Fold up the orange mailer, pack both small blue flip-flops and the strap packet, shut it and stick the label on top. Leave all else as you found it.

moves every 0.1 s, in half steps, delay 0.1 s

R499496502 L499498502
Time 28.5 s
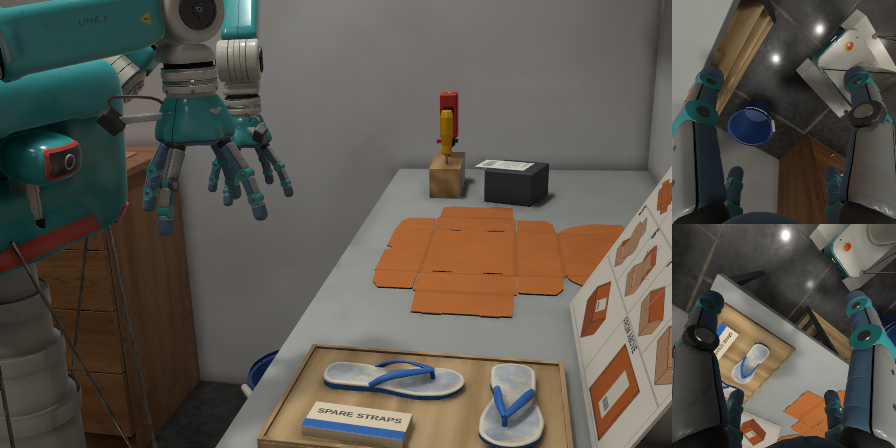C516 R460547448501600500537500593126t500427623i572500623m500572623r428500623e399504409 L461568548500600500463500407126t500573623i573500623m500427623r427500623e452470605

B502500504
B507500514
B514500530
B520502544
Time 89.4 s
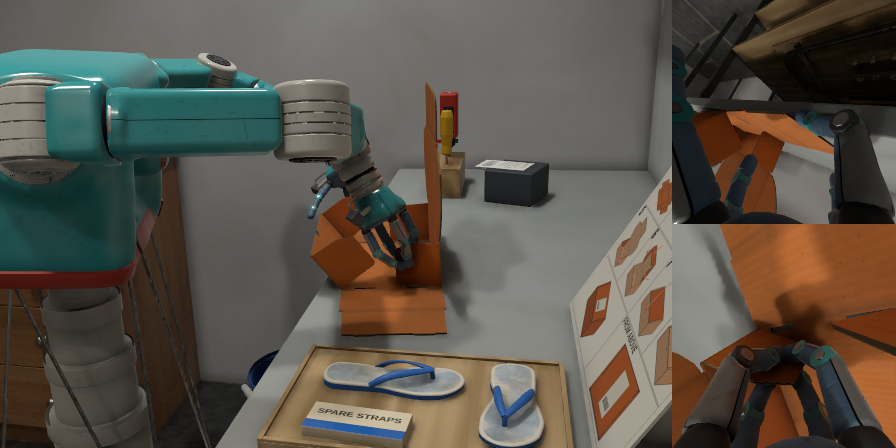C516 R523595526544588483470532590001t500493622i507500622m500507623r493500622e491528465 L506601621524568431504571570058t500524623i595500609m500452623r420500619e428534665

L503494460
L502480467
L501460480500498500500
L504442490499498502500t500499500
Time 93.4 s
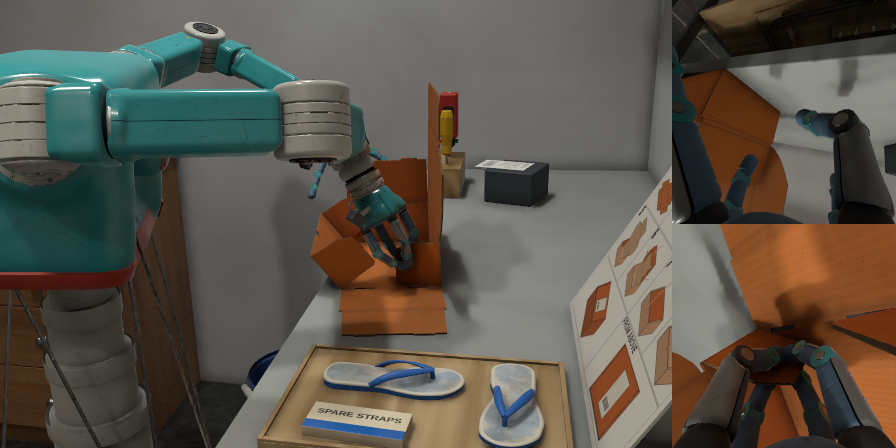C516 R523595526544588483470532590001t500493622i507500622m500507623r493500622e491528465 L507583611544574450488560579058t500523623i598500607m500452623r419500619e424515666

L494486437503494497500
L493494438505490494500
L493502444506488490500
L494512452508488488500
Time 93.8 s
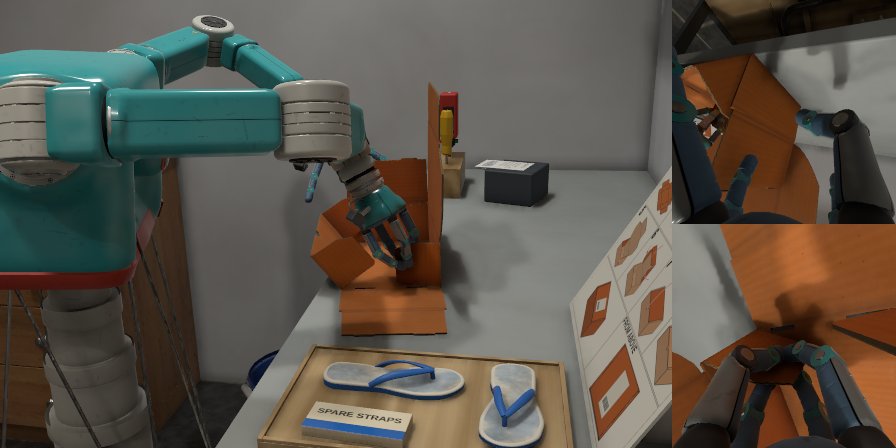C516 R523595526544588483470532590001t500493622i507500622m500507623r493500622e491528465 L506580596547574452487559580058t500523623i598500607m500452623r419500619e430511663

L494516455507486485500
L497516455509486484500m500498500
L497514463505488488500m500495501
L500506482502494494500m500492501
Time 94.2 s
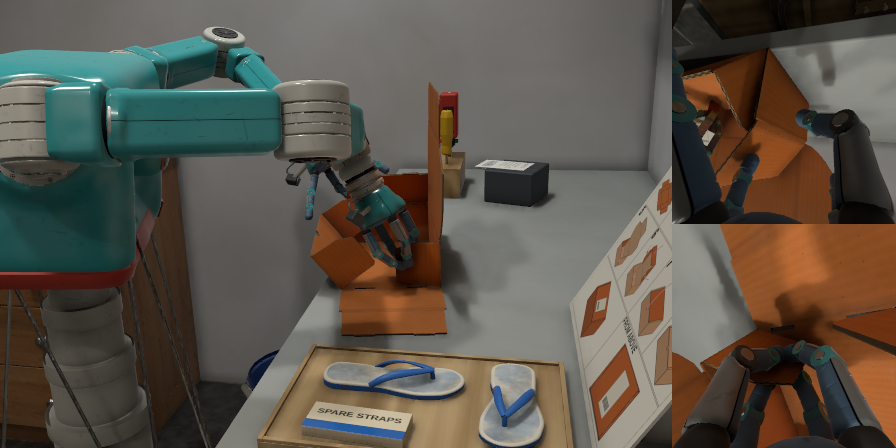C516 R523595526544588483470532590001t500493622i507500622m500507623r493500622e491528465 L505583585560571463485555582054t500523623i598500607m500456622r419500619e436519661

Lm500491501
Lm500490500
Lm500491500r501500501
Li490500508m500495500r507500503
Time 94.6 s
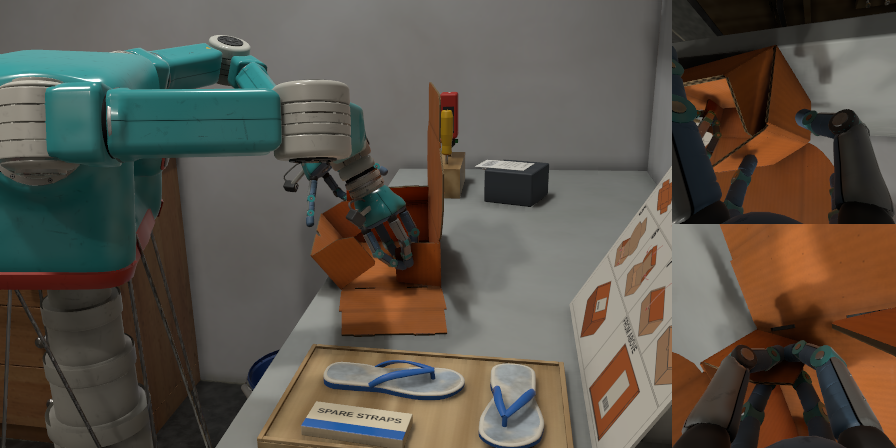C516 R523595526544588483470532590001t500493622i507500622m500507623r493500622e491528465 L505583583563569465484555582059t500523623i598500607m500451623r419500619e438522660

Li486500510m500499500
Li486500510m500499500
Li485500509m500507500r505500502
Li485500508m500510499r505500501
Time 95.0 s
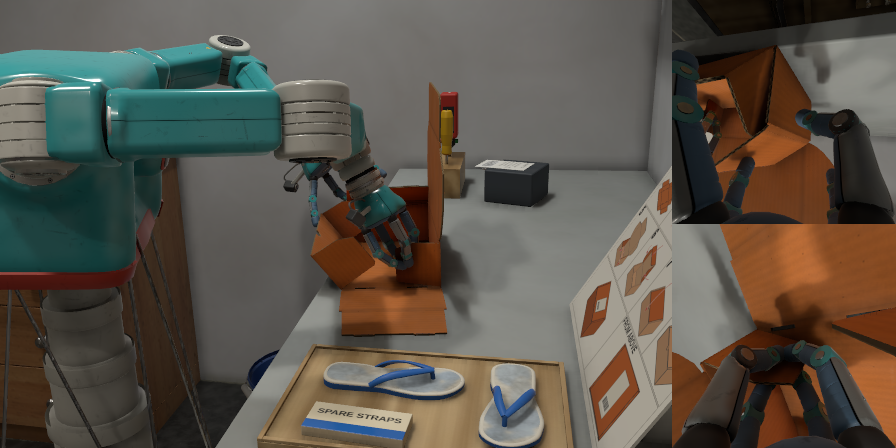C516 R523595526544588483470532590001t500493622i507500622m500507623r493500622e491528465 L505584583563569465484555582063t500523623i587500615m500447623r426500622e438522660

Li485500507m500512500
Li484500506m500514499r504500500
Li484500505m500512499r504500500
Li485500504m500509500r505500500
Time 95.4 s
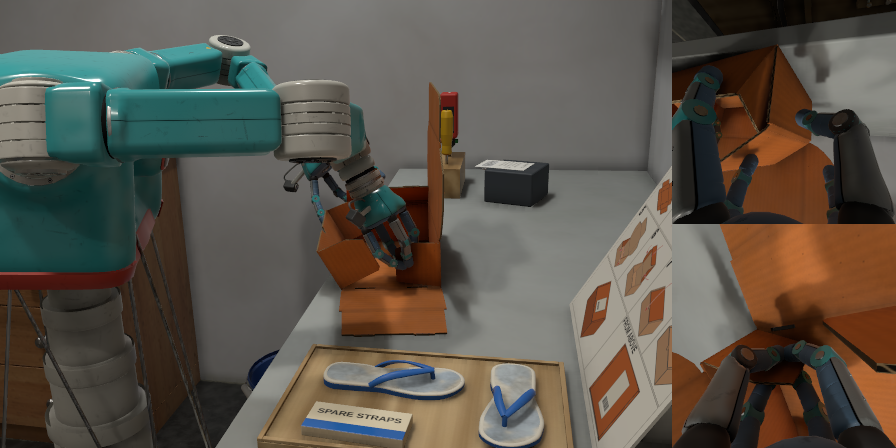C516 R523595526544588483470532590001t500493622i507500622m500507623r493500622e491528465 L505583582563569465485555582056t500523623i572500623m500454623r431500623e438522660

Lm500501501r506500500
Lm500494502r506500500
Lm500489501r505500500
Lm500485500
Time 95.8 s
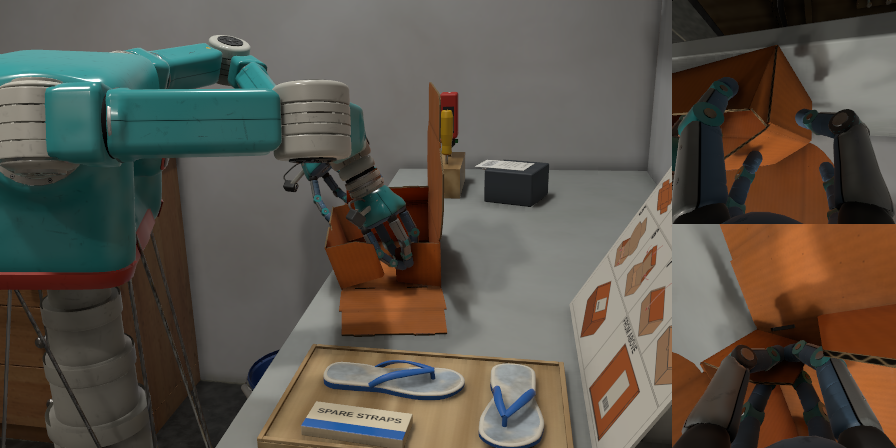C516 R523595526544588483470532590001t500493622i507500622m500507623r493500622e491528465 L505583582563569465485555582051t500523623i560500626m500459623r438500623e438522660

Lm500484499
L508500497502500501500
L519498493503502503500
L528496490503502505500
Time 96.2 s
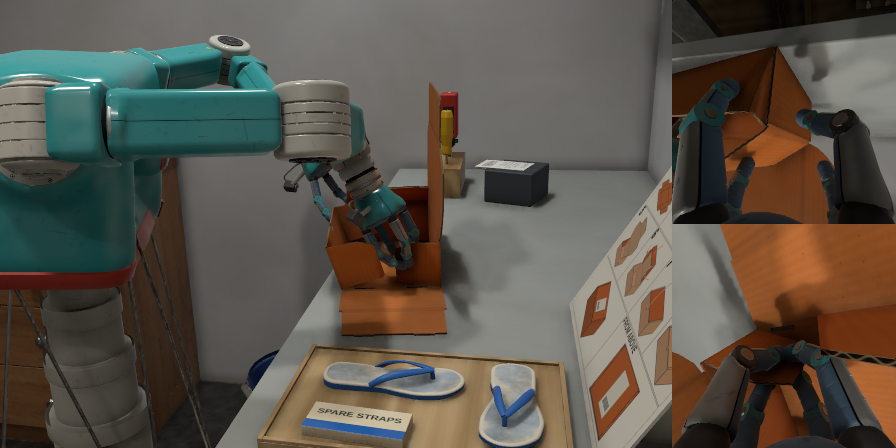C516 R523595526544588483470532590001t500493622i507500622m500507623r493500622e491528465 L505584582563570465484555582064t500524623i559500627m500446623r440500623e438522660

L530496489503500505500
L522498493503500503500
L513498498m500501500
hold
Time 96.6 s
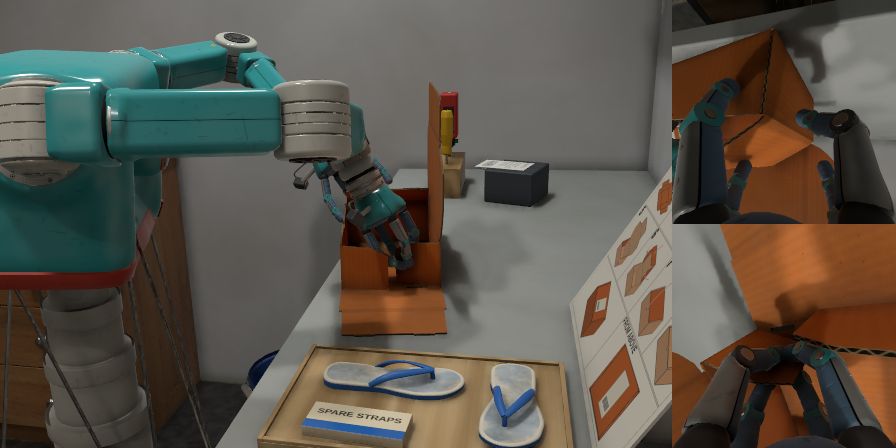C516 R523595526544588483470532590001t500493622i507500622m500507623r493500622e491528465 L510583581560572466484553583068t500523623i559500627m500442622r440500623e443521657

hold
L504500498504502501500i496499501m500503501
L507506501519510506500i496499501
L510510504533520510500
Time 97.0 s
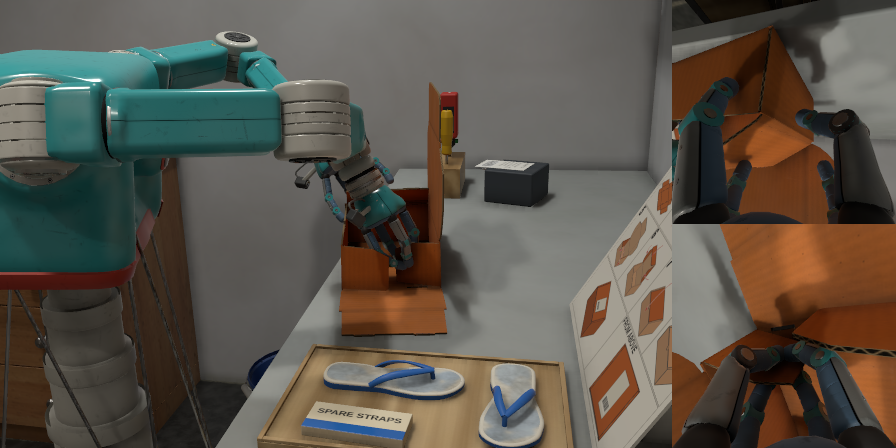C516 R523595526544588483470532590001t500493622i507500622m500507623r493500622e491528465 L510583580560573466484552584067t500523623i560500626m500443622r440500623e443520657

L510512504542526507500
L508512499543532503500
L505512497543536500500
L504508498537534497500
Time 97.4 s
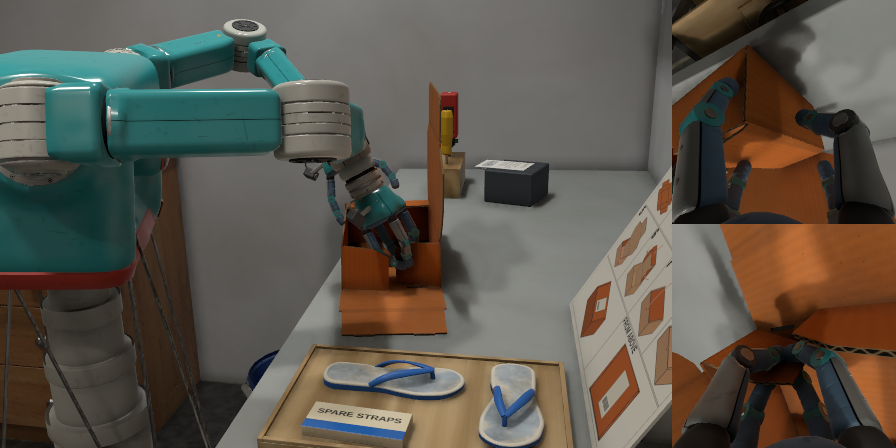C516 R523595526544588483470532590001t500493622i507500622m500507623r493500622e491528465 L512585581550583477500527596068t500523623i560500627m500442623r440500623e450514650

L502506501524522497500
L502504504
hold
hold
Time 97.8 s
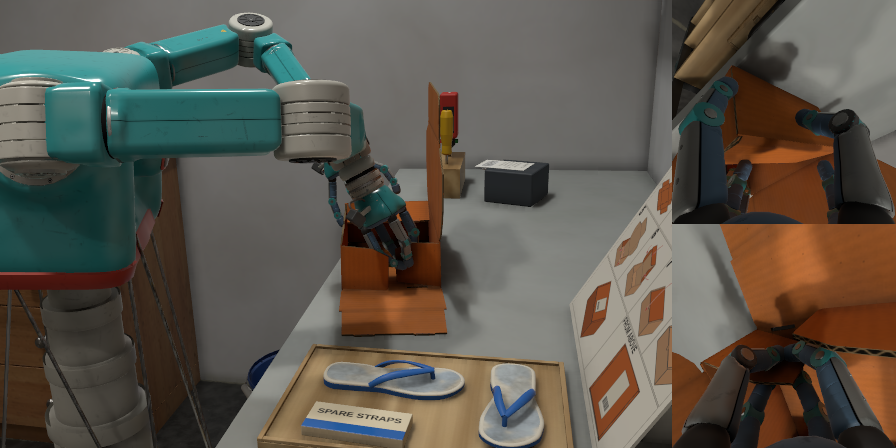C516 R523595526544588483470532590001t500493622i507500622m500507623r493500622e491528465 L512586580548586484517509598067t500523623i561500626m500442623r440500623e453511646

L496500499513520498500i497500501m500502500
L490502496525538495500i499500500m500501500
L497502492531546498500t500501500i502500500m500499500r499500500
L509502489533546499500t500503500i505500500m500497500r497500500
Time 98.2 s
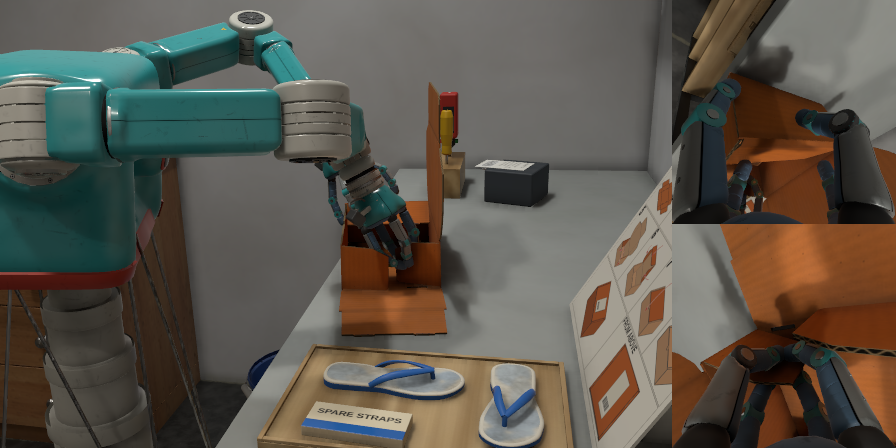C516 R523595526544588483470532590001t500493622i507500622m500507623r493500622e491528465 L511586580547587485530500595067t500523623i558500627m500442622r440500623e454510645

L517502486533544502500t500504500i504500500m500496500r496500500
L522506484531542503500r499500500
L530506487527534502500i498500500r502500500
L538508490521522503500i495500499r505500500
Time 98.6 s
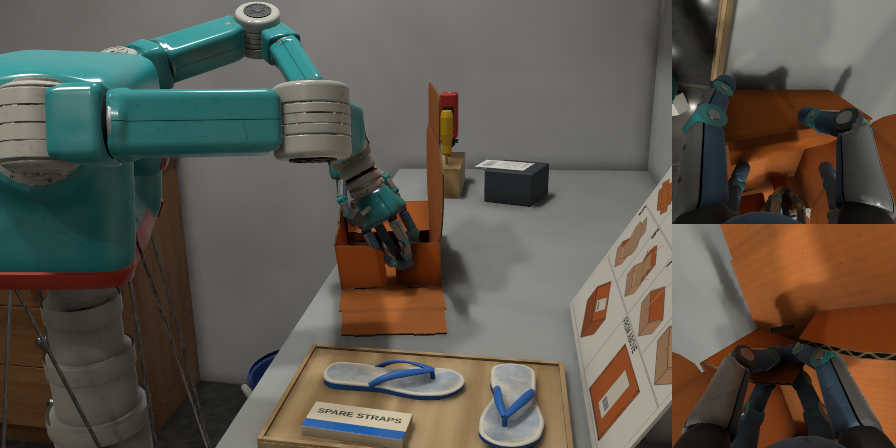C516 R523595526544588483470532590001t500493622i507500622m500507623r493500622e491528465 L514587577541591491560480577075t500527623i563500627m500438622r438500623e460506638

L545512491513510503500i494500499r506500500e527502457
L546512493510502504500i494500499r507500500
L529506494i494500499m500503501r507500500
L511502496t500498499i493500499m500504501r508500500
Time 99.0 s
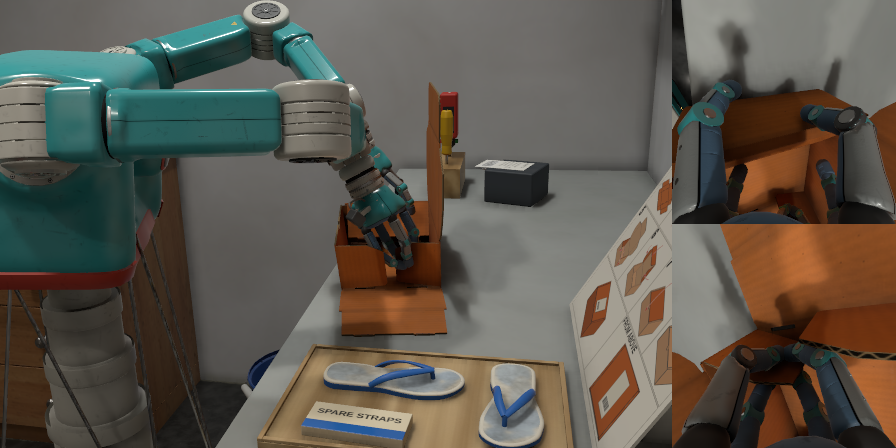C516 R523595526544588483470532590001t500493622i507500622m500507623r493500622e491528465 L522589576537593498568474568080t500529624i557500626m500435622r444500623e465506629

Lt500497499i493500499m500505502r507500500
Li493500499
L501500496i493500499m500506502
Lt500497499i493500499
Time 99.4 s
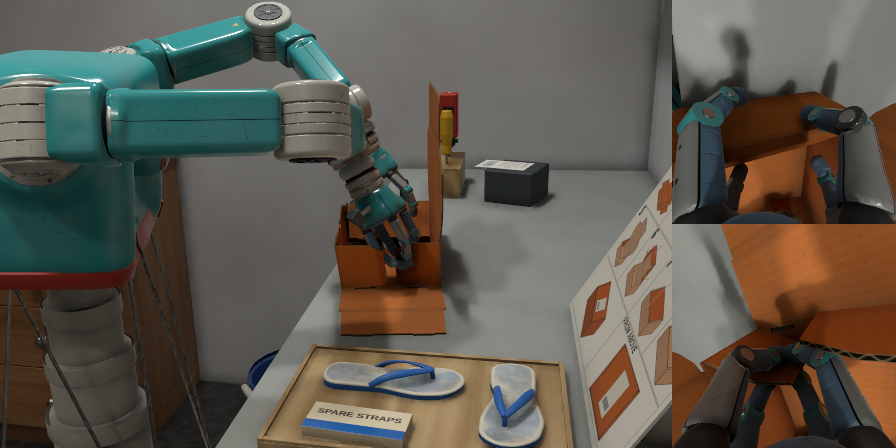C516 R523595526544588483470532590001t500493622i507500622m500507623r493500622e491528465 L524590576537593499568474568080t500529623i548500625m500436622r451500623e466507628

Li493500499m500506501
Lt500496500i493500499
hold
hold
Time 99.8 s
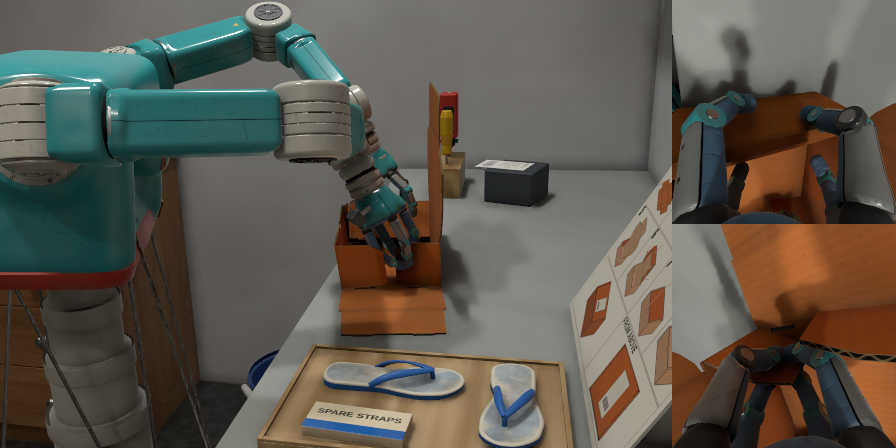C516 R523595526544588483470532590001t500493622i507500622m500507623r493500622e491528465 L524590576537593499568473568078t500529623i540500624m500438623r452500623e466507628

Lt500496499
Lt500495499
hold
hold
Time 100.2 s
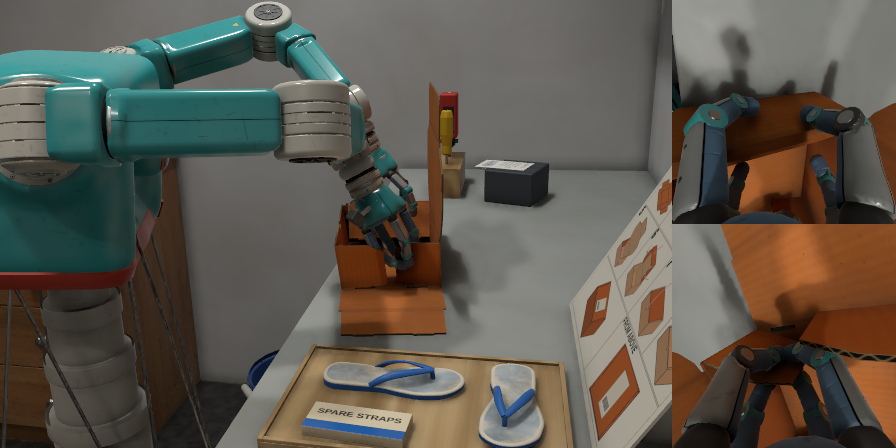C516 R523595526544588483470532590001t500493622i507500622m500507623r493500622e491528465 L524590576537593499568473569077t500528624i538500624m500438623r452500623e466507628

Lm500505500
Lt500495498
hold
hold
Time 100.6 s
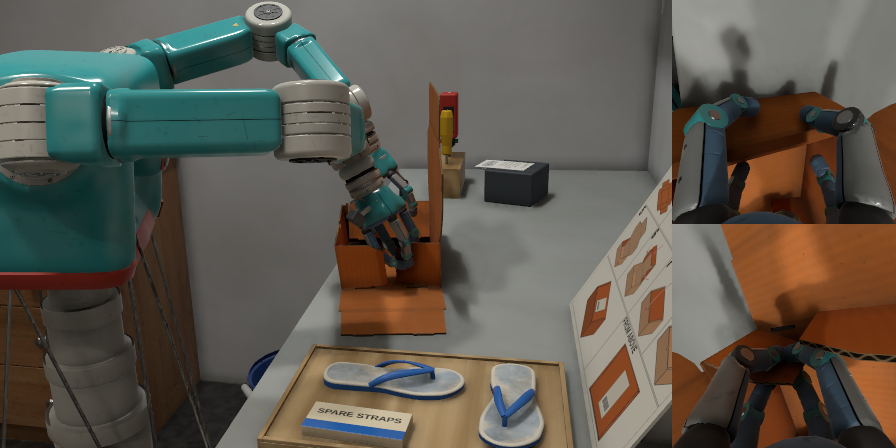C516 R523595526544588483470532590001t500493622i507500622m500507623r493500622e491528465 L524590576537593499568473569075t500528624i538500624m500439623r452500623e466507628

hold
hold
Lm500503501
hold
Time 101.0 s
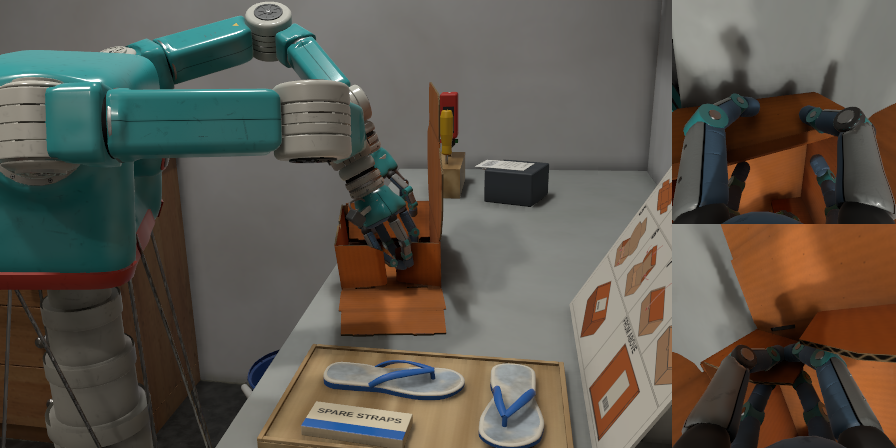C516 R523595526544588483470532590001t500493622i507500622m500507623r493500622e491528465 L524590576537593499568473568075t500528623i538500624m500439622r452500623e466507628

hold
hold
Lm500502501
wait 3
Lm500501500
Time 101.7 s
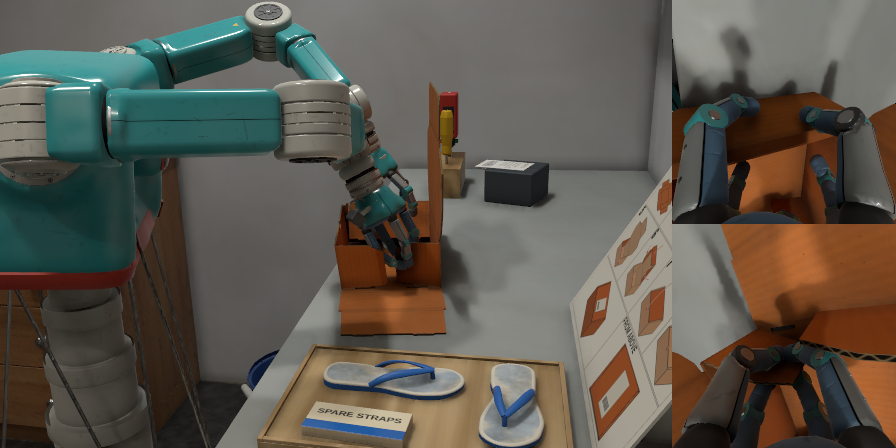C516 R523595526544588483470532590001t500493622i507500622m500507623r493500622e491528465 L524590576537593499568473568075t500528623i538500624m500439623r452500623e466507628

Lt500495499
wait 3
Lm500501500
hold
hold
Lm500500501
hold
hold
Lm500501500
hold
hold
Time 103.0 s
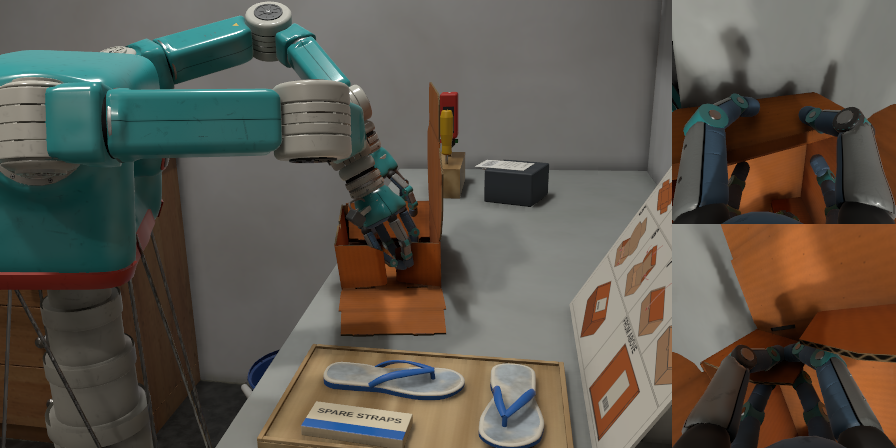C516 R523595526544588483470532590001t500493622i507500622m500507623r493500622e491528465 L524590576537593499568473569076t500527623i538500624m500438623r452500623e466507628

hold
Lm500501500
Lt500496498
hold
hold
Lt500496499m500501500
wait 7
Lt500496500
hold
hold
hold
hold
Lt500497499
hold
hold
hold
hold
hold
Lt500497499
hold
hold
hold
hold
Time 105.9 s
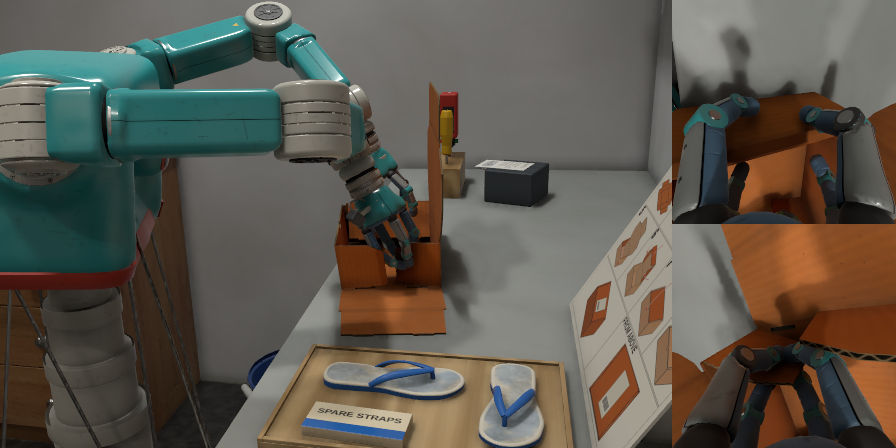C516 R523595526544588483470532590001t500493622i507500622m500507623r493500622e491528465 L524590576537593499568473569076t500528623i538500624m500438622r452500623e466507628

hold
hold
hold
Lt500498499
hold
hold
hold
hold
Lt500497500
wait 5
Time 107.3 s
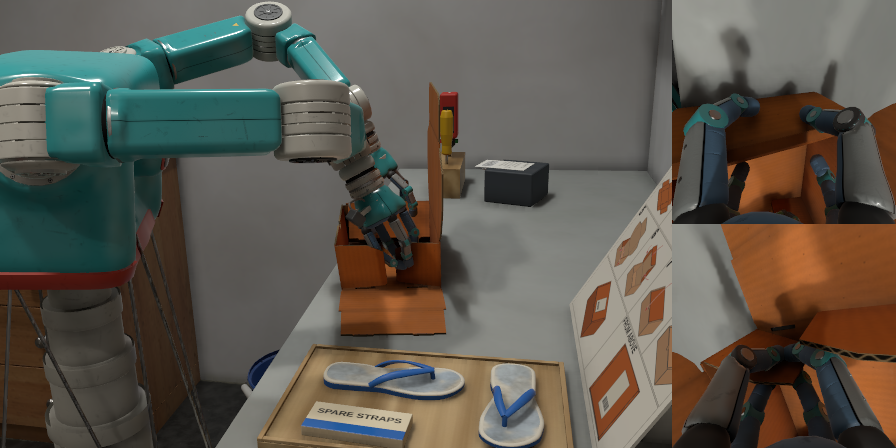C516 R523595526544588483470532590001t500493622i507500622m500507623r493500622e491528465 L524590576537593499568473568076t500528624i538500624m500438622r452500623e466507628

Lm500500501
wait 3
R496514499 L503502497t500498499i494500499m500505500r505500500
R498510499 L503506500t500499500
R500506500 L503508500500502500500i495500500r505500500
R500502500 L502508501500502500500t500499500i496500500m500506500r505500500
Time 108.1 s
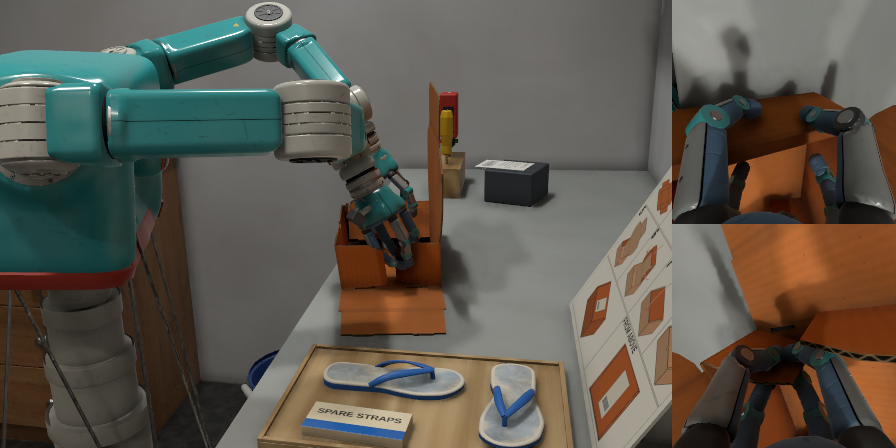C516 R523595526543589483470532590001t500493622i507500622m500507623r493500622e491528465 L524590576537593499568473568075t500528623i534500623m500439623r455500623e466507628

L500506503i496500500m500506500r505500500
R500502500 L502506504i495500500m500506500r505500500
L502506504500502500500i495500500m500506500r505500500
L502506504i496500500m500507500r505500500
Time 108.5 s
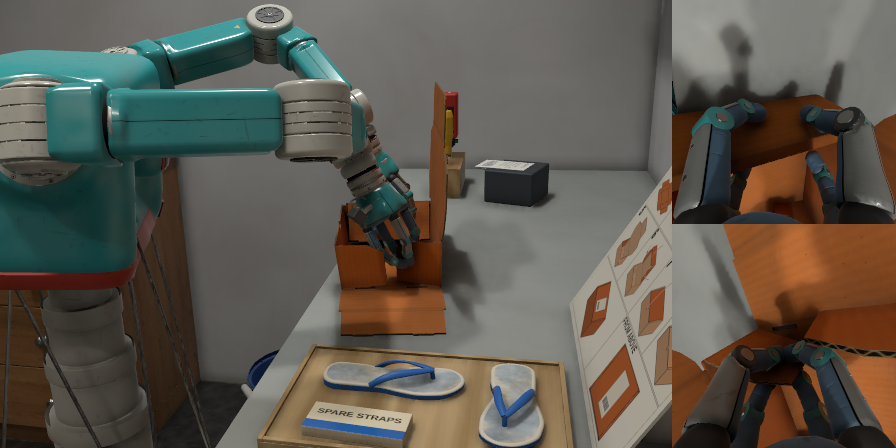C516 R524594526543589483469532590001t500493622i507500622m500507623r493500622e491527465 L524592576537593499569474568072t500528624i530500623m500443622r460500623e466508628

L502504504i495500500m500507501r505500500
L500504503i495500500m500507501r505500500
L499504504i495500500m500507501r505500500
Li499500500r505500500
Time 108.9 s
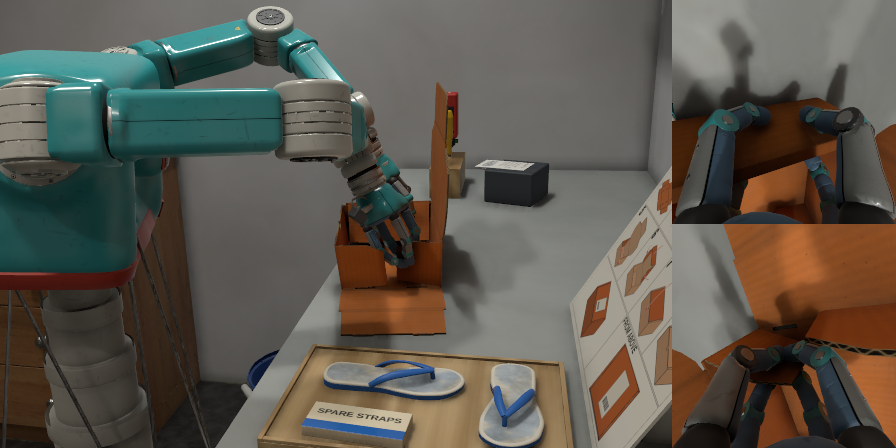C516 R524594526542589483469532590001t500493622i507500622m500507623r493500622e491527465 L525593577537593498569474567067t500528623i525500623m500447623r466500623e466509628

L500504503i501500500m500506500r502500500
L500504503r499500500
L499504504m500505500r499500500
L499504504m500505500
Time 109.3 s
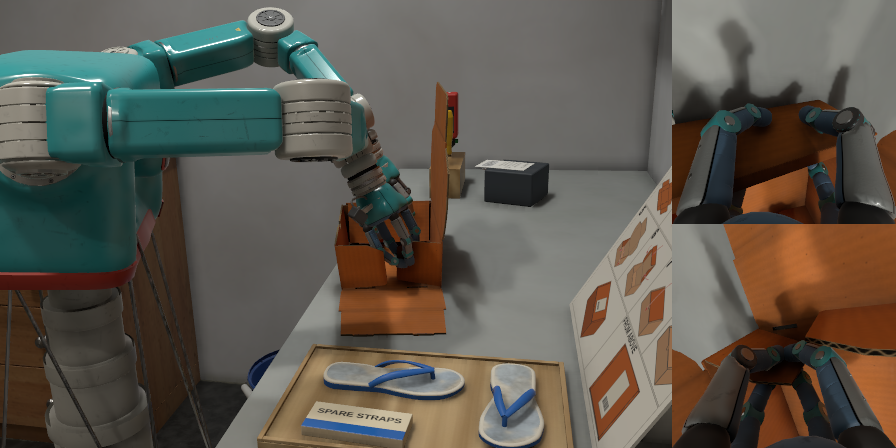C516 R524594526542589483469532590001t500493622i507500622m500507623r493500622e491527465 L525594577537593498569474567063t500527623i524500623m500451623r467500623e466510629

L500504503t500499500i499500500m500501501r501500500
L500504503t500489496i485500494m500516499r516500495
L500504503t500479490i472500485m500531493r530500487
L500504503t500475485i466500476m500541485r538500479
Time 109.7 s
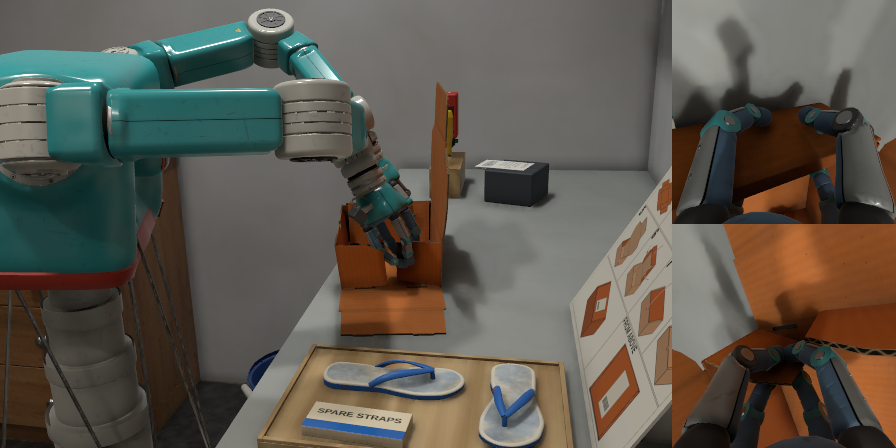C516 R524594526542589483469532590001t500493622i507500622m500507623r493500622e491527465 L525595578537593498569474567058t500525623i522500623m500454623r468500623e466510629

Lt500483490i474500481m500530488r531500482
Lt500489494i477500484m500516494r525500486
Lt500489496i477500486m500513496r524500487
Lt500489495i476500485m500513495
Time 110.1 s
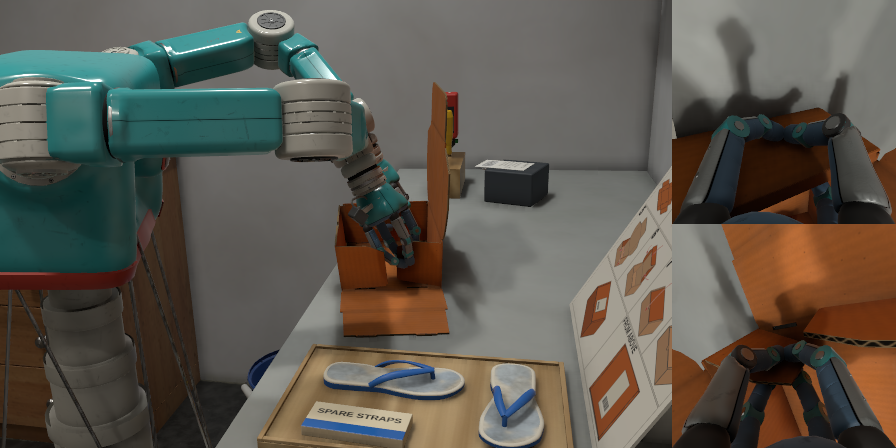C516 R524594526542589483469532590001t500493622i507500622m500507623r493500622e491527465 L525596579537593499570474567013t500508615i509500616m500482616r484500617e466511629

Li476500484r524500486
Lt500489493i476500482m500513493r524500484
hold
hold
Lt500493496i482500488m500506497r518500489
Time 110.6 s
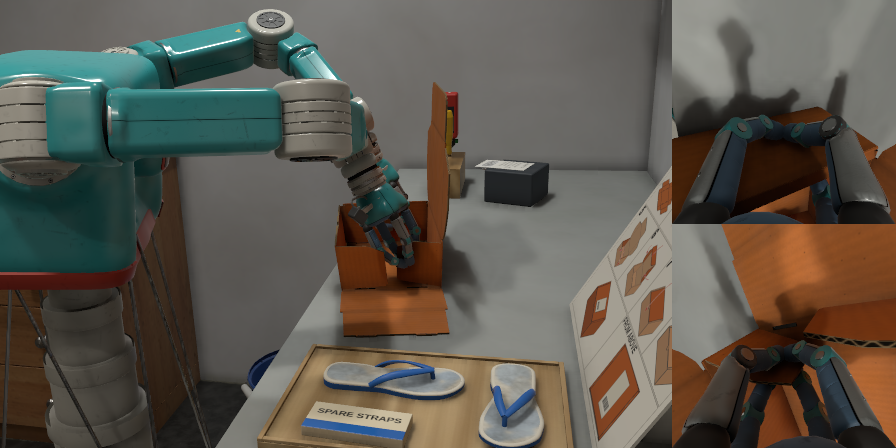C516 R524594526543589483469532590001t500493622i507500622m500507623r493500622e491527465 L524596579537593499570473567012t500508617i509500618m500482618r484500619e466510629

L501500496500498497500t500497499i487500493m500501500r513500494
L500504494505498491500t500499500i490500495m500496501r509500496
L500508494513500485500t500501500i493500497m500493502r506500497
L500510494519502482500t500502501i496500498m500492502r504500498
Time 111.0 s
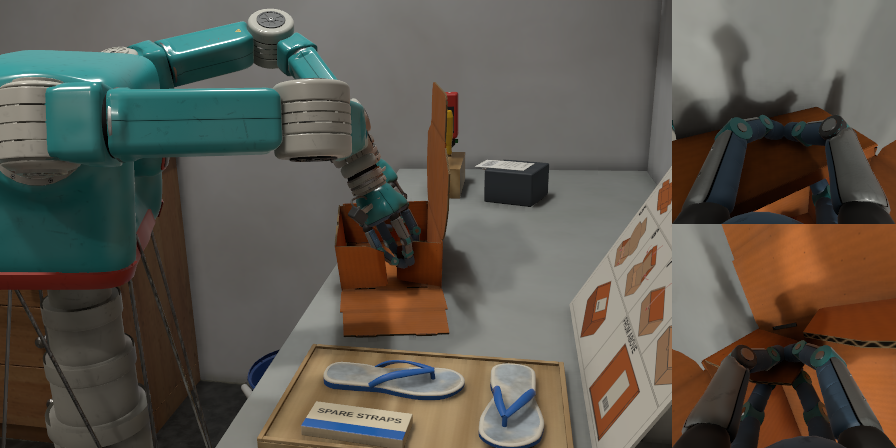C516 R524594525543589483469532590001t500493622i507500622m500507623r493500622e491527465 L524596579541591502568468566015t500509618i508500618m500480619r484500620e466510629

L500512494519502482500t500503501i498500499m500492502r503500499
L498514493517502480500i500500501m500493502r501500500
L498514493518502479500t500501501i501500501r500500501
L497512495520502480500m500496501r499500501
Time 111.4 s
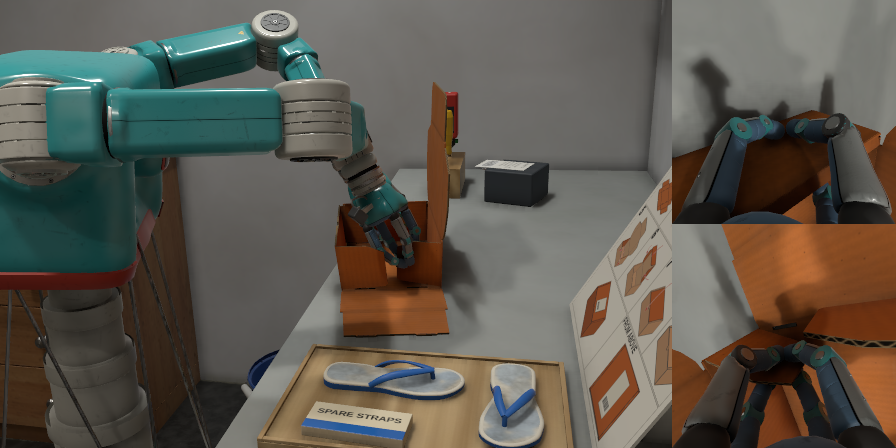C516 R524594526543589483469532590001t500493622i507500622m500507623r493500622e491527465 L525597579554583514563449558027t500512619i509500619m500472621r484500619e468511624

L495518493518502479500t500499501i496500499m500500501r503500500
L494526492518502476500m500501500
R497506500 L491532492518500476500e519532460
R500498500500500500500 L500500500499500502500t500498500i497500500r504500499e502502501
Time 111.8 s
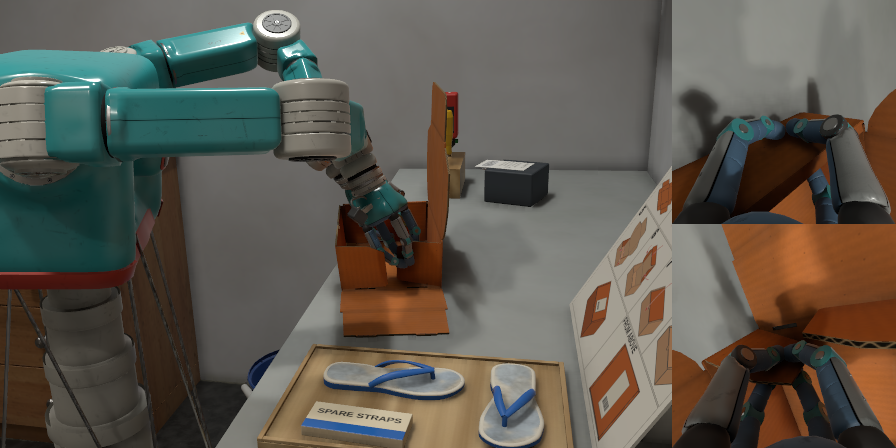C516 R524594525543589483469532590001t500493622i507500622m500507623r493500622e491527465 L526596579563575521560437549028t500512620i508500619m500470622r483500621e470511621

L502500501497498503500m500502500e498504506
R502498501 L506500502i496500499
L500498497503498487500r505500498
Lt500498499
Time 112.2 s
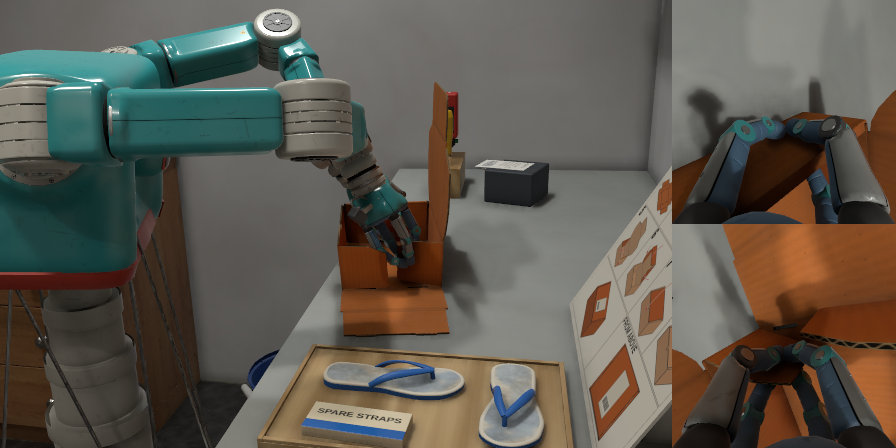C516 R524594525543588483469532590001t500493622i507500622m500507623r493500622e491527465 L526596579561576521562438548027t500512621i508500621m500471622r483500621e470511620

hold
Lt500499500i499500499m500501500r502500499
Lt500501500i501500500m500499500r499500500
Lt500502500i502500500m500498500r498500500
Lt500504500i503500500m500497500r497500500
L498500499t500505500i504500500m500496500r496500500
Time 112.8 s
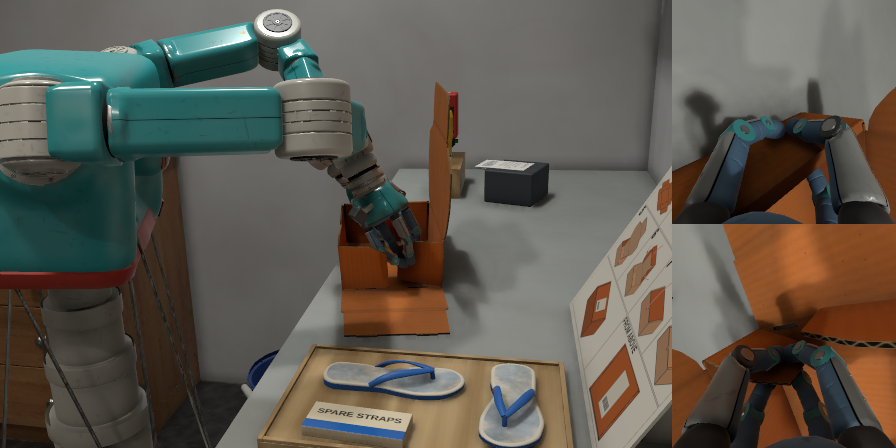C516 R524594525543589483469532590001t500493622i507500622m500507623r493500622e491527465 L526595579562576521561437548029t500512621i508500621m500470622r482500621e470511620

Lt500514501i517500502m500490501r489500501
Lt500517502i521500502m500486501r486500502
Li519500502m500489501r489500502
Lt500508501i512500501m500496500
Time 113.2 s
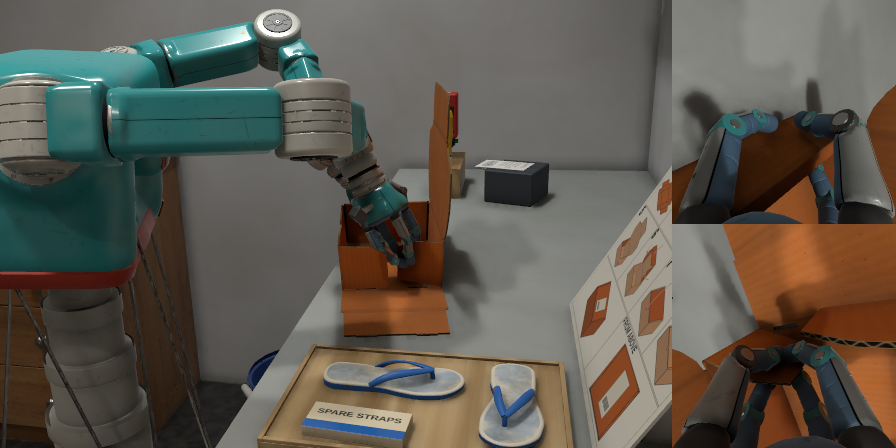C516 R524594525543589483469532590001t500493622i507500622m500507623r493500622e491527465 L526595579563575521560436548050t500525622i521500622m500462623r474500622e470511620

Lm500502500
Li503500500m500503500
Lt500501500m500504500r499500500
Lm500505500
Lm500506500
L497498500493498505500m500506500
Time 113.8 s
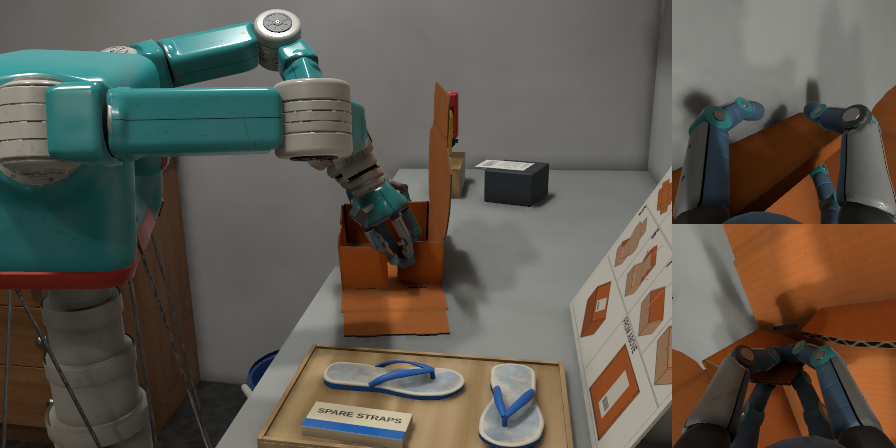C516 R524594525543589483469532590001t500493622i507500622m500507623r493500622e491527465 L526595579563575521560436548059t500533623i533500623m500460623r467500623e470511620

L496494499481494513500
L496488499474490517500
L496486499472490520500
L498486499472492520500
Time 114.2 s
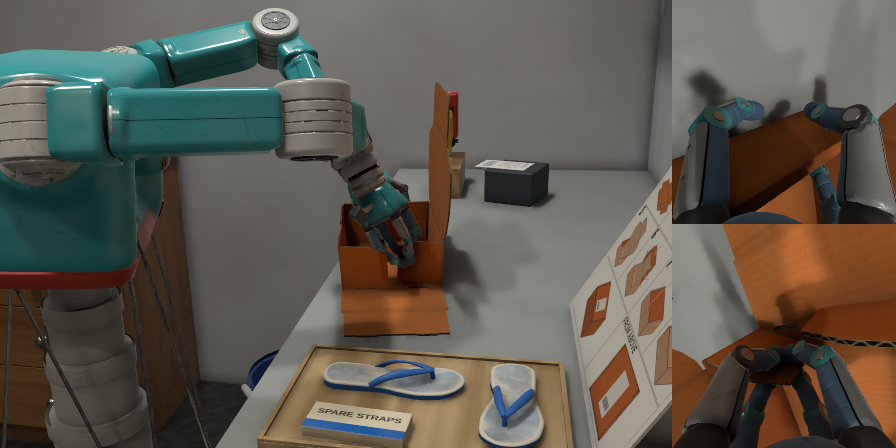C516 R524594525543589483469532590001t500493622i507500622m500507623r493500622e491527465 L525595579554583514563448558054t500533623i533500623m500466623r467500623e468510624

L497486500474492520500
L498488499481494515500
L498494499
hold
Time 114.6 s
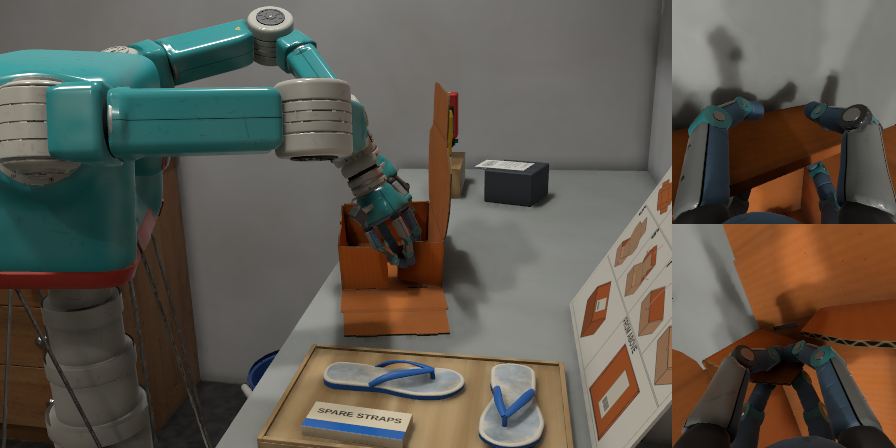C516 R524594525543589483469532590001t500493622i507500622m500507623r493500622e491527465 L525593578541591501566470569053t500533623i533500623m500466623r467500623e466509629

hold
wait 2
L497496500
hold
L497496500
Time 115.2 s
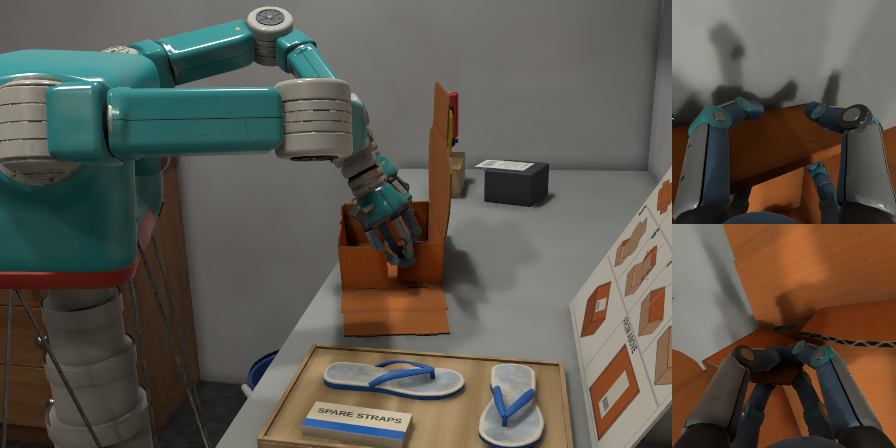C516 R524594525543589483469532590001t500493622i507500622m500507623r493500622e491527465 L525593578541591500566470569053t500533623i533500623m500466623r467500623e465509629

hold
hold
L490466502501500514500t500501500i501500500m500499500r499500500
L482436506502500528500
L478428507501500533500
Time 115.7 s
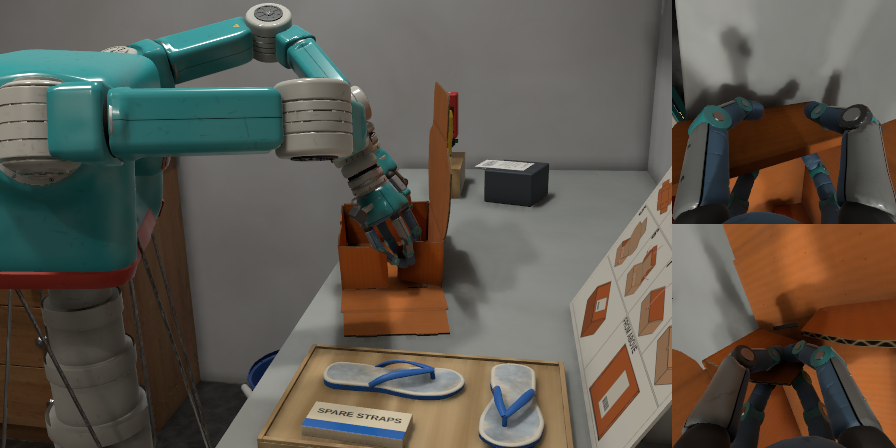C516 R524594526543589483469532590001t500493622i507500622m500507623r493500622e491527465 L523591579537593501567473569054t500533623i533500623m500466623r467500623e465507629

L475440510501500535500i501500500
L472464520501500535500
L469484529502500534500
L480508523500500521500
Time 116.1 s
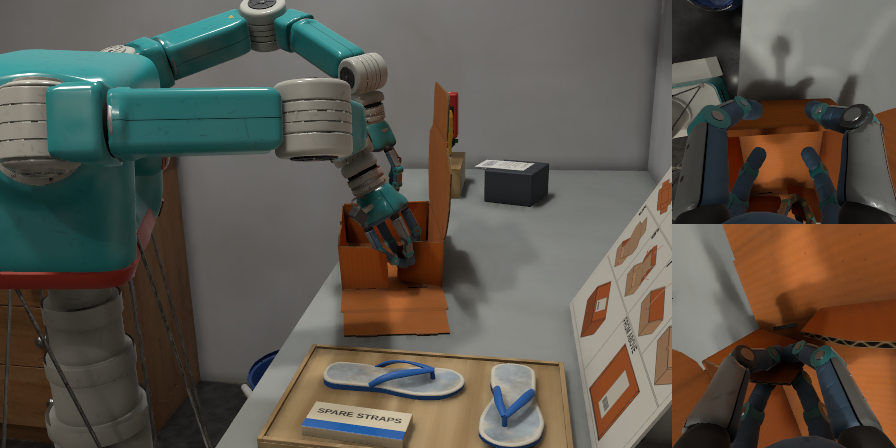C516 R524594525543589483469532590001t500493622i507500622m500507623r493500622e491527465 L516578582509600501572493569055t500534623i534500623m500465623r466500623e463502630

L493524508e504510498
L497530500
L498526499
L499522502
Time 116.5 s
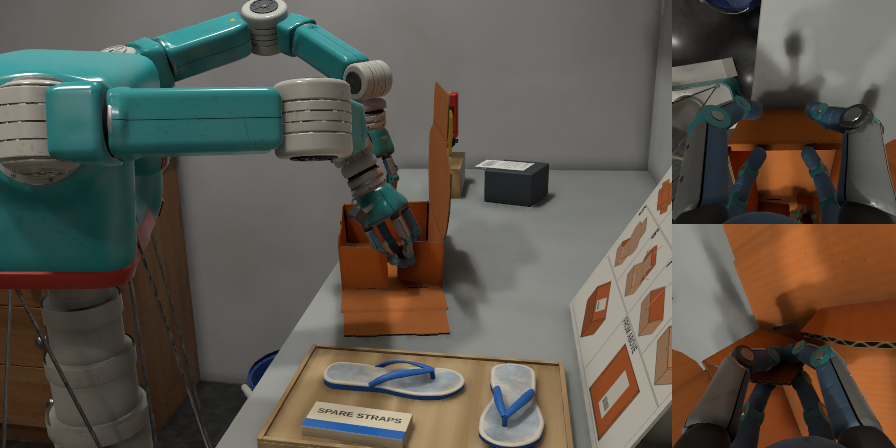C516 R524594525543589483469532590001t500493622i508500622m500507623r493500622e491527465 L515582584503600500572498569055t500534623i534500623m500466622r466500623e464504630

hold
hold
R500500500t500518487i475500480m500473479r527500479 L500496500t500495500i496500500m500502502r503500500
Rt500507496i491500494m500490494r510500494 L500478497r504500501
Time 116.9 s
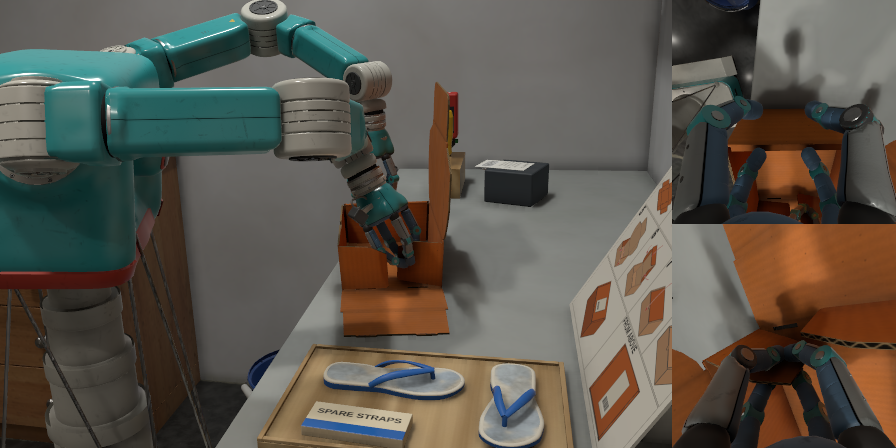C516 R524594525543589483469532590001t500493622i507500622m500507623r493500622e491527465 L515582584502600499572499569054t500534623i534500623m500466622r466500623e464505631

Rt500499500i501500500m500501500r499500500 L496478486503500487500t500495500i495500500m500504501r504500500
R498494499t500498500i502500500m500502500r498500500 L490488478503500476500t500495500i495500500m500505500r505500500
R492464501t500497500i503500500m500503500r497500500 L488500477500500473500t500495500i495500500m500506500r505500500
R486428501t500497500i504500500m500504500r496500500 L491504477498500475500t500495500i496500500m500505500r505500500e494484500
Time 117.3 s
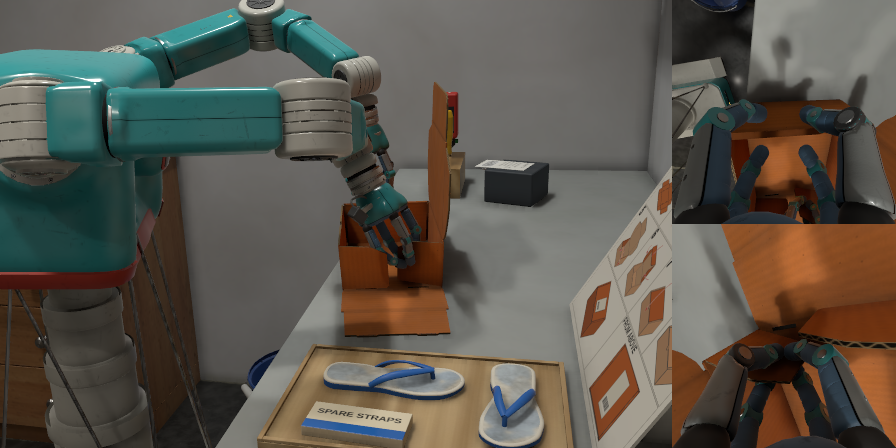C516 R523593525543589483469532590006t500490623i510500622m500510623r491500623e491527465 L514580581513599501572490569044t500527623i529500623m500470623r471500623e462502631

R483410501t500487500i513500500m500514499r486500500 L492516485499500483500t500495500i495500500m500505500r505500500
R484416500502498501500t500478500i524500500m500521500r476500499 L495532493t500495500i496500500m500505500r505500500
R497444495511488509500t500475500i531500499m500526500r470500499 L498544499t500495500i496500501m500505500r505500500
R511472491518476519500t500474500i528500500m500527500r472500500 L502556501t500495500m500505500r505500500
